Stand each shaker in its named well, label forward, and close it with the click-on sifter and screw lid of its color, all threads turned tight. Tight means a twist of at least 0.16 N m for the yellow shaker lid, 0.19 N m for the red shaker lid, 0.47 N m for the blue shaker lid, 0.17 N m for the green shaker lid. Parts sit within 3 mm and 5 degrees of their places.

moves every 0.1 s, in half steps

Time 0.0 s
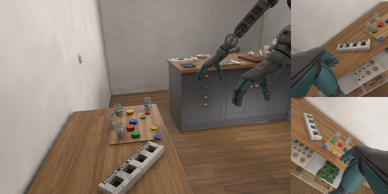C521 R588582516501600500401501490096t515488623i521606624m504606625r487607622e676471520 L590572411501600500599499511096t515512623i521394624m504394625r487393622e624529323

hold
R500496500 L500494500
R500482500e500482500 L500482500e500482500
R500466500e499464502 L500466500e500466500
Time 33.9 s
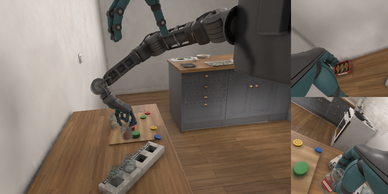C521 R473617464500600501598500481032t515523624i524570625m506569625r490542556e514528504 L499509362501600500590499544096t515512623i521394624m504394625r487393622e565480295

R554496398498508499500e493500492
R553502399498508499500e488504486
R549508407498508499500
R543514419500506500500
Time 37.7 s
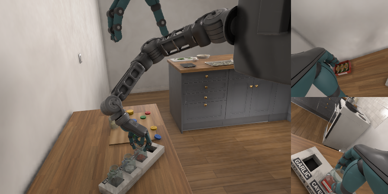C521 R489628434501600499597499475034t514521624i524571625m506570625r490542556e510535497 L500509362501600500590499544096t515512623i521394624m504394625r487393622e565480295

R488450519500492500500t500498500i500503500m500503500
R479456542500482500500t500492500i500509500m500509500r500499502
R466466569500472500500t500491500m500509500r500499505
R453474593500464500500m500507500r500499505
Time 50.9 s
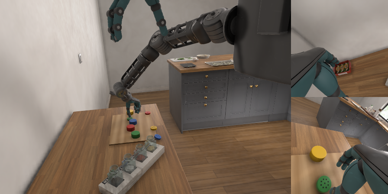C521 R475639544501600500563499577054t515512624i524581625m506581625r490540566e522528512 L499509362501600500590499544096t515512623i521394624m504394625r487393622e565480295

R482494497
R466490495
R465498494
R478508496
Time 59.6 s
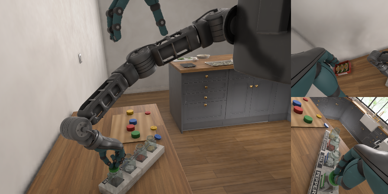C521 R465624401501600500581500558003t516540622i523557624m506558624r490540566e497540445 L499509362500600500590500544096t515512623i521394624m504394625r487393622e565480295

Rt499486504i502508503m501504503
Rt498485504i502509503m500505503
Rt498484504i502510504
R506526505t498482504i502511504m500506504
R505498504t498480504
R504470508500498500500t498474503i502519503m501513503
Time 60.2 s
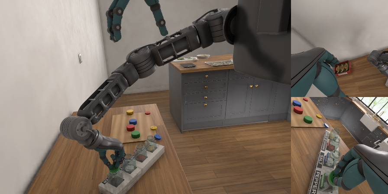C521 R465623401501600500581500558017t515530625i524561626m506561626r490540566e496540446 L499509362501600500590500544096t515512623i521394624m504394625r487393622e565480295

R514460525499494502500t500476499i502527500m500524500
R524464548500490507500t501488498i499517498m500519498e492468581
R542478574501486508500t501497498i498507498m500511498
R555482591501482508500i498498499m500501499
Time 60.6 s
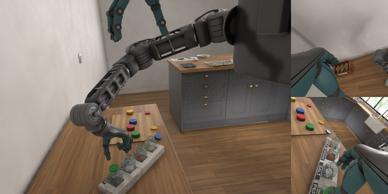C521 R471616411496600500577503564058t515510624i524584626m507583626r490540566e495534462 L499509362501600500590499544096t515512623i521394624m504394625r487393622e565480295

R557488597503478510500t500502500
R560494597504476511500
R561498595504474511500
R560500597504474511500
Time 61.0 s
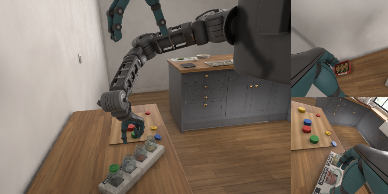C521 R483614432488599500564507577055t515512624i523581626m507581626r490540566e501529485 L499509362501600500590499544096t515512623i521394624m504394625r487393622e565480295

R559506599506474509500
R559510599507472510500
R560516597507472510500
R558520596507474510500
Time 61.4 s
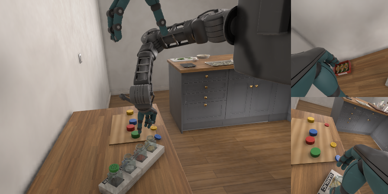C521 R496616453480598501546509588054t515512624i523581626m507581626r490540566e512525504 L499509362501600500590499544096t515512623i521394624m504394625r487393622e565480295

R557528595507474510500
R555536593508476509500
R553548587510478510500
R546558579508478509500
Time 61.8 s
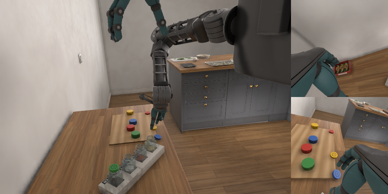C521 R507623474472596503528506596054t515512624i523581626m507581626r490540566e524522515 L499509362501600500590499544096t515512623i521394624m504394625r487393622e565480295

R536566562507482508500
R527570545505486506500
R514560521503490502500e480524480
R506544509503494500500
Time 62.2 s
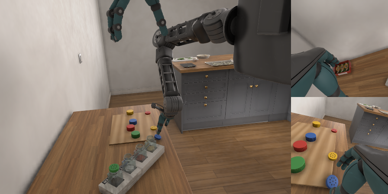C521 R514637484468595503517503599054t515512624i523581626m507581626r490540566e525526515 L500509362501600500590499544096t515512623i521394624m504394625r487393622e565480295

R498522503
hold
R500500500500500500500
hold
R500502500t500504500i500496500m500496500
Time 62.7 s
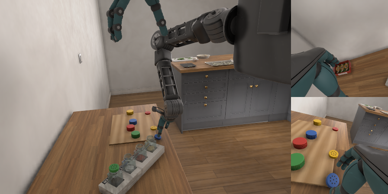C521 R513640484468595503516502599054t515512624i523581626m507581626r490540566e523528513 L499509362501600500590499544096t515512623i521394624m504394625r487393622e565480295

R496516499502500501500i500498500m500497500r500500499
R491530498503500500500i500496500m500497500r500499500
R490532497t500503500m500498500r500500499
R490526500t500499500i500499500m500499500r500500501
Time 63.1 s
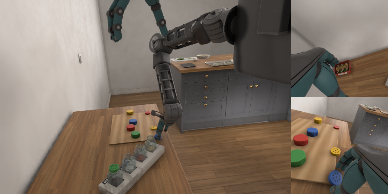C521 R512645484468595504516501599047t515516624i523578626m507578626r490540566e521531510 L499509362501600500590499544096t515512623i521394624m504394625r487393622e565480295

Rt500501500
R499504502
Rt500501500
Rt500505500i500494500m500494500
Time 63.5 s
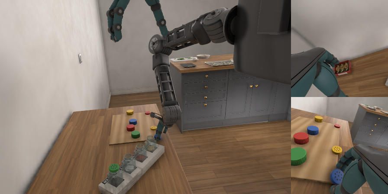C521 R511647484468595504516501599046t515516624i523577626m507577626r490540567e520532509 L499509362501600500590499544096t515512623i521394624m504394625r487393622e565480295

Rt500512500i500488500m500488500
Ri500487500m500487500
Rt500511500m500494500
Rt500503499i500497499m500498498r500500499
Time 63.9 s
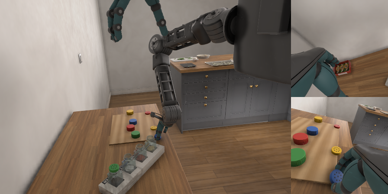C521 R512647485468595505516500599033t515522625i524570627m507569627r490540567e520532509 L499509362501600500590499544096t515512623i521394624m504394625r487393622e565480295

R498502496t501508498i499496499m500496498r500500498
Rt501512497i499494498m499494497r500500497
Rt501513497i499493498m499493498r500500497
R500502497500500500500t501513497i499492498m500492498r500500497
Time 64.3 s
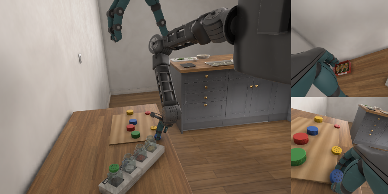C521 R511647485468595505516501599032t515523625i524570626m506569626r490540564e520532509 L499509362501600500590499544096t515512623i521394624m504394625r487393622e565480295

Rr500500497
Rr500500497
hold
Rr500501497
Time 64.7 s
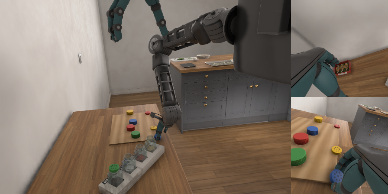C521 R511647484468595505516500599032t515523624i524570626m507569626r490540560e520532509 L499509362501600500590499544096t515512623i521394624m504394625r487393622e565480295

R498498499
R500476497
R498450496r500501498
R490426483500500497500
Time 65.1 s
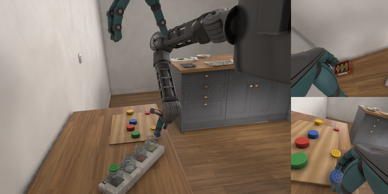C521 R511639483469595505516500599032t515523624i524569626m507569626r490542557e522529511 L499509362501600500590499544096t515512623i521394624m504394625r487393622e565480295

R482414464499500494500
R470418443499500492500r500501499
R461430426500500490500
R453444413498500489500
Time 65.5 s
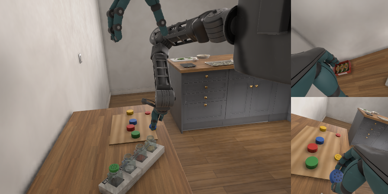C521 R504623470475597504516500599032t515522624i524569626m507569626r490543556e522524513 L499509362501600500590499544096t515512623i521394624m504394625r487393622e565480295

R451458409497500488500e447506451
R449470405498500486500
R449478402498500486500
R449486402498500486500
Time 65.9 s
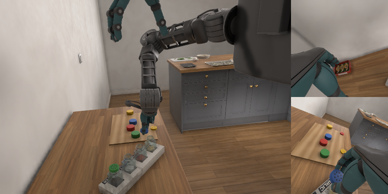C521 R494617449485599502516500599032t515522624i524569626m507569626r490543556e510526500 L499509362501600500590499544096t515512623i521394624m504394625r487393622e565480295

R447492403498500486500
R445498399498500486500
R449504402498500486500
R454510411497500488500
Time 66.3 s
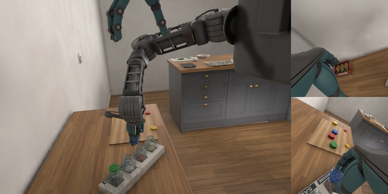C521 R483617428496600501516500599032t515522624i524569626m507569626r490543556e500531481 L499509362501600500590499544096t515512623i521394624m504394625r487393622e565480295

R461516426498500489500
R473520450
R484522468500500497500
R492514487
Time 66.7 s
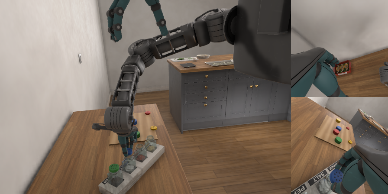C521 R478621418501600501517499599032t515522624i524569626m507569626r490543556e496534468 L499509362501600500590499544096t515512623i521394624m504394625r487393622e565480295

hold
R499500502
hold
hold
R502504501
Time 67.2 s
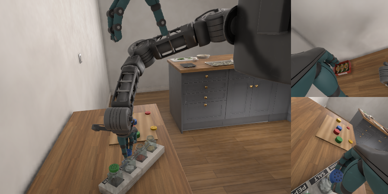C521 R477621418500600500517499599032t515522624i524569626m507569626r490543556e496535468 L499509362501600500590499544096t515512623i521394624m504394625r487393622e565480295

R502508501
R502510501e498498496
R502510501
R500510500
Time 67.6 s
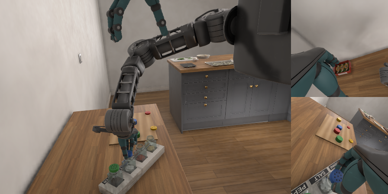C521 R478623418500600500517500599032t515522624i524569626m507569626r490543556e496535467 L499509362501600500590499544096t515512623i521394624m504394625r487393622e565480295

R500512500
R500512500
R500510500
hold
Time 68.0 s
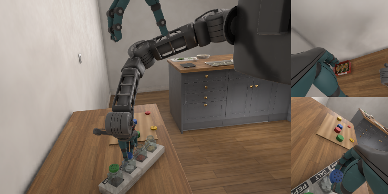C521 R478626418500600501517499599032t515522624i524569626m507569626r490543556e496536466 L499509362501600500590499544096t515512623i521394624m504394625r487393622e565480295

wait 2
Rt500507499i499497499m500496499
Rt500501500i500500501m500499500
R500496500t500498500i500502500m500502500
R500492500498500499500t500496500i500504500m500504500
R499484502t500495499i500506499m500507499r500499502
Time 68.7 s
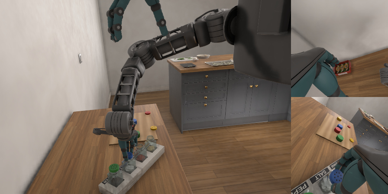C521 R478625418501600500517500599036t515520625i524571626m507571626r490543556e496535467 L499509362501600500590499544096t515512623i521394624m504394625r487393622e565480295

R499480502t500502499i500494499m500494499r500497510
R498486499t500502500i500487500m500488500
R498496499t501514498i499493499m499493498r500499506
Rt500504501i500497500m500497500r500500502
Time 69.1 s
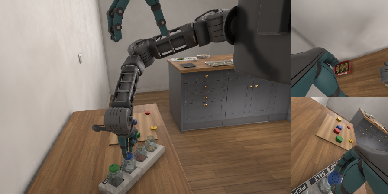C521 R477622418501600500517500599027t515522624i524564626m506564625r490540565e496534468 L499509362501600500590499544096t515512623i521394624m504394625r487393622e565480295

Rt500511500i500497500m500497500
R500502500t500503499i500495499m500496499
Rt501519494i498487497m499488496r500501498
R500502500t500503500i500499500m500498500r500500501
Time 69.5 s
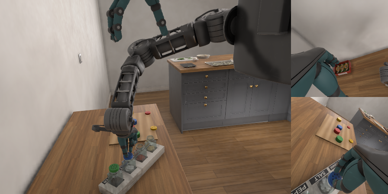C521 R477622418501600500517500599011t516533622i523559624m506559624r490540565e496534468 L499509362501600500590499544096t515512623i521394624m504394625r487393622e565480295

R500502500t499499502r500500501
R500502500t499494504i501505502
R500504500t500504499i500497499m500497499r500500499
R500510500t500501500i500501500m500501500r500501500
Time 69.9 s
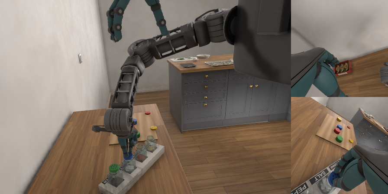C521 R477623418501600500517500599011t515533624i524560625m506559625r490540566e496535467 L499509362501600500590499544096t515512623i521394624m504394625r487393622e565480295

R502516501i500501500r500501500
R506520502t500498501m500503501r500500501
R508526503t500497501
R508530503i501504502m500503502
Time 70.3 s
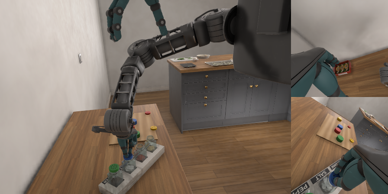C521 R477624418500600499517501599008t515536623i523558624m506558624r490540566e496535467 L499509362501600500590500544096t515512623i521394624m504394625r487393622e565480295

R509532504t501496501
R509534504m500504502
Rt501495502i501505502
Ri501506502m501505503
Rt501495502i502507502
R509528504t501494502m501506503
R505500506t501493502i502508502
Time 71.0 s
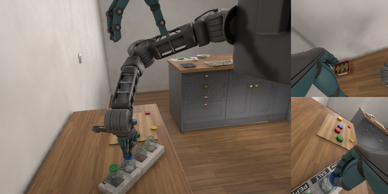C521 R477623418500600499517501599007t515536624i523558624m506558624r490540567e496535467 L499509362501600500590500544096t515512623i521394624m504394625r487393622e565480295

R502470511500500500500t501486502i502514502m500513503
R502460534t501475500i500524500m500524501
R505468561t500481499i499518499m500519499
R511488588t499489499i499510499m500511498
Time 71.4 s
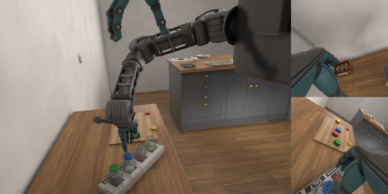C521 R478617425500600499517501599051t516514625i525580626m507580627r490540567e498531476 L499509362501600500590500544096t515512623i521394624m504394625r487393622e565480295

R515498604t499498499i499501499m500502498
R517506615
R518510616m500499500
R517512615
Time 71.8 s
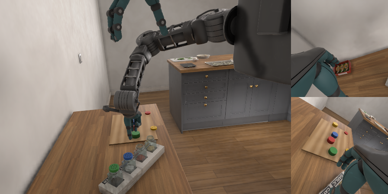C521 R482618449500600499517501599054t515512624i524581625m507582625r490540567e506526495 L499509362501600500590499544096t515512623i521394624m504394625r487393622e565480295

R515514614
R515516614
R516516612
R518518613501500498500
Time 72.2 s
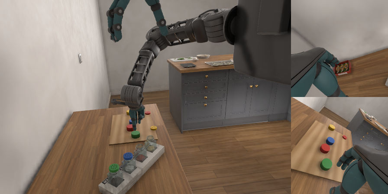C521 R485621473500600499517501599054t515512624i524581625m507581625r490540567e519522511 L499509362501600500590499544096t515512623i521394624m504394625r487393622e565480295

R518518613
R516518612
R516520612
R515520614
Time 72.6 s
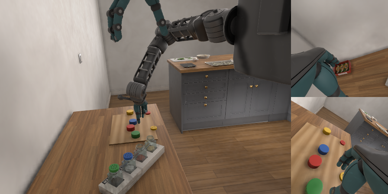C521 R489625498501600499517501599054t515512624i524581625m507581625r490540567e531517520 L499509362501600500590499544096t515512623i521394624m504394625r487393622e565480295

R515520614
R516520612
R518522610
R516522612e529492514 Le499500502
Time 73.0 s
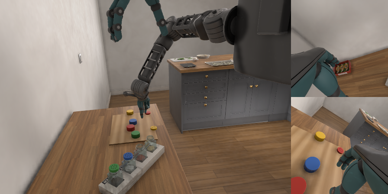C521 R492629522501600499517501599054t515512624i524581625m507581625r490540567e539512524 L499509362501600500590499544096t515512623i521394624m504394625r487393622e565480295

R516522612
R515524611
R516526609
R515524601
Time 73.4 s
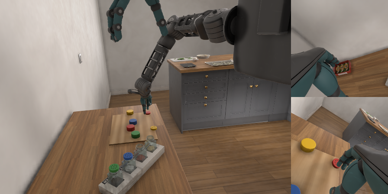C521 R496635547501600499517501599054t515512624i524581625m507581625r490540567e542512526 L499509362501600500590499544096t515512623i521394624m504394625r487393622e565480295

R513522587
R509520564
R506516542
R503508520
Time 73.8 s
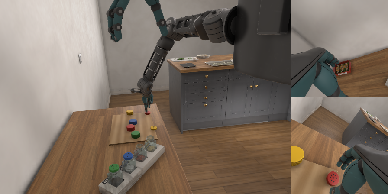C521 R498639562500600499517501599054t515512624i524581625m507581625r490540567e539514525 L499509362501600500590499544096t515512623i521394624m504394625r487393622e565480295

hold
R500500500
hold
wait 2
R498518499501500498500t500502500i500499500m500499500r500500499
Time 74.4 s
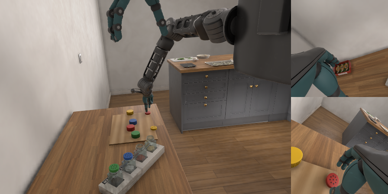C521 R498639562500600499517501599054t515512624i524581625m507581625r490540567e539514525 L499509362501600500590499544096t515512623i521394624m504394625r487393622e565480295

R500534497504500498500t500507499i500497500m500497499r500500498
R500536497t500502500i500499500m500499500r500500499
R502526501t500506500i500497500m500497500r500500499
R502512501t500501500i500499500m500499500r500500501
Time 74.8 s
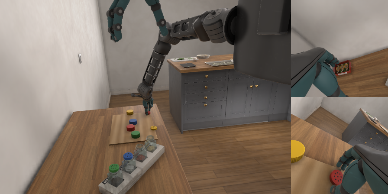C521 R498646562501600501517499599048t515516624i524580625m507579625r490540565e534519521 L499509362501600500590499544096t515512623i521394624m504394625r487393622e565480295

R501504498t500506500i500497500m500497500r500500499
Rt501510499i500495500m500495499r500500497
Rt500504500i500495500m500495500r500500501
Rt500511500i500489500m500489500
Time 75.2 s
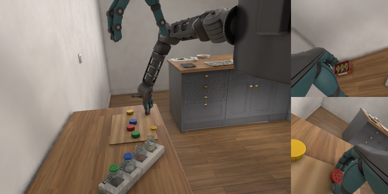C521 R498646562501600501517499599038t515521624i524575625m507574624r490540564e533519521 L499509362501600500590499544096t515512623i521394624m504394625r487393622e565480295

Rt500509501i500489501m500489501
Rt500510500i500489500m500490500
Rt501502499i500502499m500501499
Rt501507498i499501499m499500498r500500498
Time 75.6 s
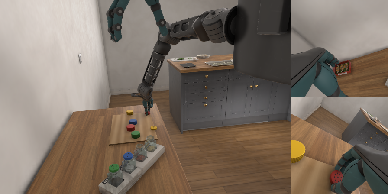C521 R498645562501600501517499599032t515521625i524568626m507568626r490540566e534519522 L499509362501600500590499544096t515512623i521394624m504394625r487393622e565480295

Rt501512497i499499499m499498498r500500497
Ri499497499
Rt501513498i500494499m500494499r500500497
Rr500500497
